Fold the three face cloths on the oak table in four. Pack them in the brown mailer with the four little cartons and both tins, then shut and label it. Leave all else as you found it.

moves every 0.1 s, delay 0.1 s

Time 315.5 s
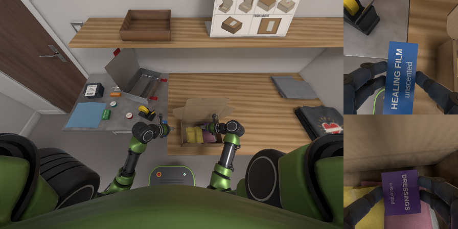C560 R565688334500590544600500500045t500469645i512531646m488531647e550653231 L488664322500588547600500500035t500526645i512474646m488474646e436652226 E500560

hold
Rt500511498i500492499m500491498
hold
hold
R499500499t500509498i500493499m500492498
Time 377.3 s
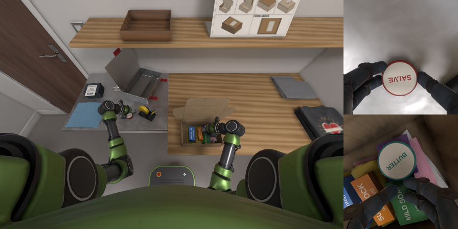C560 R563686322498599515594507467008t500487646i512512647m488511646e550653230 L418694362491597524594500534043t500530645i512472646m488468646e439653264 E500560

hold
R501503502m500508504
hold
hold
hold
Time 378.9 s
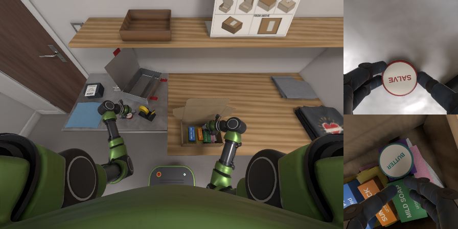C560 R563682323498599515594507467013t500486646i512513647m488520650e551654232 L418694362491597524594500534043t500530645i512472646m488468646e439653263 E500560

R512465496502502498500t500497500i500503500
R524469497504503496500m500498498
R536475497506505494500t500497500i500504500m500501499
R547481497507507493500t500497500m500502500
R554486497508507492500t500497500i500503500m500503500
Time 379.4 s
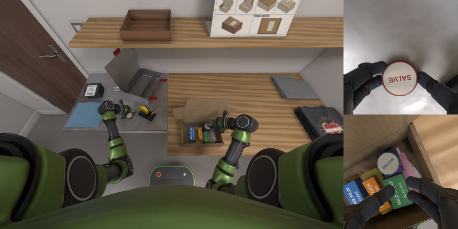C560 R573667322504598521593504463017t500482646i512517647m488516647e551654237 L418694362491597524594500534043t500530645i512472646m488468646e439653263 E500560

R556491498508507492500t500497500i500503500m500503500
R555496499508507493500t500497500i500503500m500504500
R553499499508506494500t500497500i500504500m500504500
R550500500508506494500t500497500
R543500500507505495500m500502500
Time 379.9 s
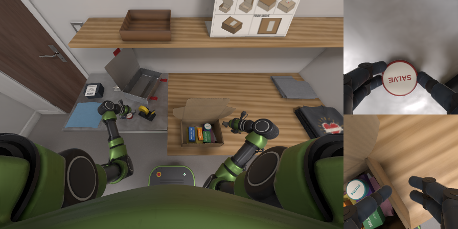C560 R597665322515594532589501454026t500478646i512521647m488521647e552655242 L418694362491597524594500534043t500530645i512472646m488468646e439653263 E500560

R533500500505504496500
R520500500i500501500
hold
hold
hold
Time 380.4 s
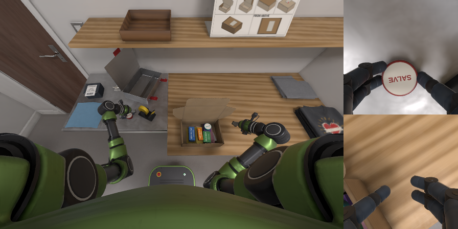C560 R608665323521591536587500450029t500476646i512523647m488523647e554655244 L418694362491597524594500534043t500530645i512472646m488468646e439653263 E500560

hold
R500499499501500500500 L501488496
L503476492502500500500
L507464483504500501500
L511459473505500502500
L516460464506500502500
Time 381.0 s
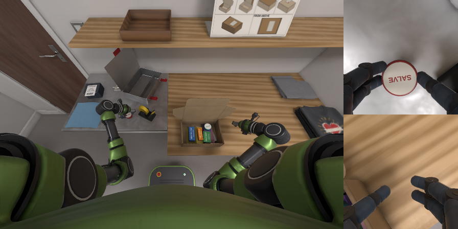C560 R608664323521591537587500450029t500476646i512523647m488523647e554655244 L419685358490596527594500534043t500530645i512472646m488468646e441654258 E500560

L521466460505500502500
L528472458504501501500
R500500499 L534477458
L539482461501502500500
L543487465500502500500
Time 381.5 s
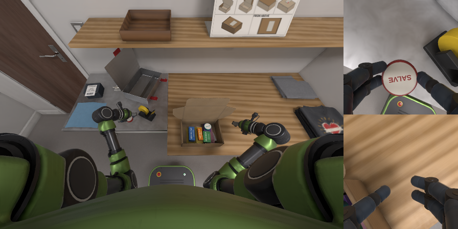C560 R608664323521591537587500450029t500476646i512523647m488523647e554655244 L428673343488594533594500533043t500530645i512472646m488468646e446655245 E500560

L545490470500504500500
L548492473499505500500
L550494476499506499500
L553495477499506499500
L555495479499506499500
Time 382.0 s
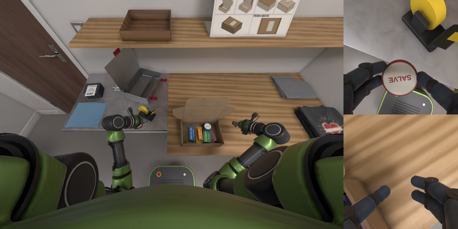C560 R608665323521591537587500450029t500476646i512523647m488523647e554655244 L451668329490594533596501527043t500530645i512472646m488468646e447653228 E500560

L556495481499506499500
L557496484499506499500
L557497486499506499500
L557498489499506499500
L557499491499505499500
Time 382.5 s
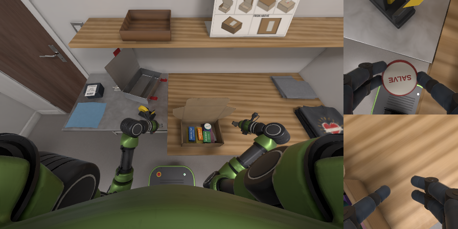C560 R608665323521591537587500450029t500476646i512523647m488523647e554655244 L476666322493594533598501519043t500530645i512472646m488468646e439653228 E500560

L557499493498505499500
L557499494498505499500
L558500495498504499500
L558501495499504499500
L558501495499504498500
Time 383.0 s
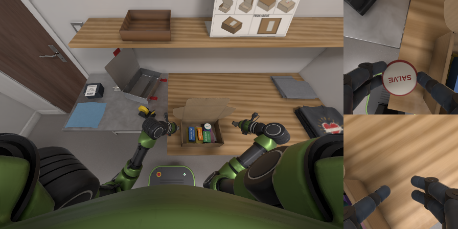C560 R608665323521591537587500450029t500476646i512523647m488523647e554655244 L501667319495595531599501512043t500530645i512472646m488468646e441655241 E500560

L558501495499504498500
L558501496498504499500
L557501496498504499500
L557501497498504499500
L556502497499504499500
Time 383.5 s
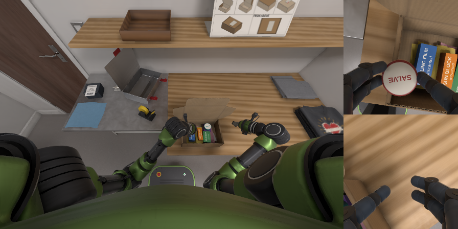C560 R608665323521591537587500450029t500476646i512523647m488523647e554655244 L527667318498596529600501506043t500530645i512472646m488468646e453654253 E500560

L556503498499504499500
L557505498499504499500
L558510499499503499500
L558516500499502499500
L548525501499501499500
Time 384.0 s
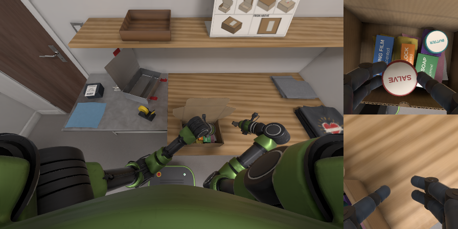C560 R608665323521591537587500450029t500476646i512523647m488523647e553655244 L549670317499596527600501501043t500530645i512472646m488468646e466652260 E500560

L535532502499501499500
L519534501
L507531501
L500521500
hold
